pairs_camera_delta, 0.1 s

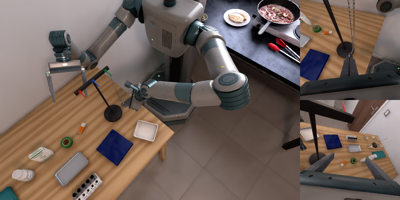R -373 -15 845, 7 96 26, -88 18 -44, 128. L -138 26 996, -54 29 79, 17 -88 44, 0. Camera 979, -7 -46 -89

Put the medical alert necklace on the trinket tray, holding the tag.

R: position x=+0 y=+0 z=+0 rotation rx=+0.0 ry=+0.0 rz=+0.1 | L: position x=+16 y=-12 z=-66 rotation rx=-0.1 ry=-0.9 rz=-1.8 grip=-1
